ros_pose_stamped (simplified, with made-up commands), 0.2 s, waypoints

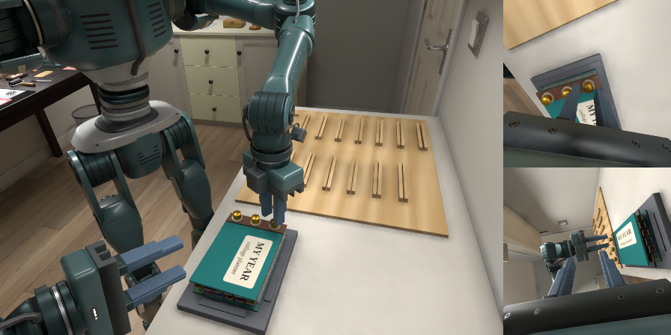R 557 -209 175, 7 99 -14, 5 -14 -99, 40. L 519 16 84, 0 -1 -100, 100 -9 0, 24. Base. Camera 863 -327 521, -63 54 -56, 68 73 -6
right_pose: {position: {x: 0.5573, y: -0.2087, z: 0.1749}, orientation: {x: -0.755, y: 0.002, z: -0.043, w: 0.654}}
right_gripper: {position: 0.0398}
left_pose: {position: {x: 0.5185, y: 0.0161, z: 0.0844}, orientation: {x: 0.739, y: 0.674, z: -0.003, w: 0.005}}
left_gripper: {position: 0.0243}
base: {forward: 0.0000, left: 0.0000, turn_left: 0.000}

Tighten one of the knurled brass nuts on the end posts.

right_pose: {position: {x: 0.5575, y: -0.2084, z: 0.1748}, orientation: {x: -0.755, y: 0.002, z: -0.043, w: 0.654}}
left_pose: {position: {x: 0.5213, y: 0.0171, z: 0.0764}, orientation: {x: 0.664, y: 0.747, z: -0.002, w: 0.005}}
